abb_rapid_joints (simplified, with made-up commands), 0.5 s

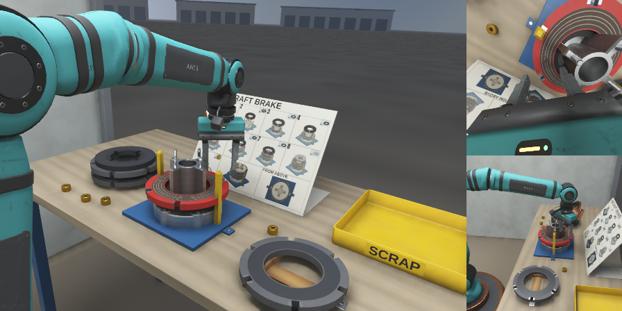R joints 13 3 98 0 78 -33, 675 -138 139, 0 0 -100, -35 94 0, 60. Camera -147 -336 482, 92 18 -35, 21 -98 4
MoveAbsJ [12.6,3.4,98.1,-0.1,78.3,-33.2], v10, fine, tool0;
g_MoveTo 60.1;

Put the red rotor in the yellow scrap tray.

MoveAbsJ [12.6,4.2,102.7,-0.1,72.8,-33.1], v150, fine, tool0;
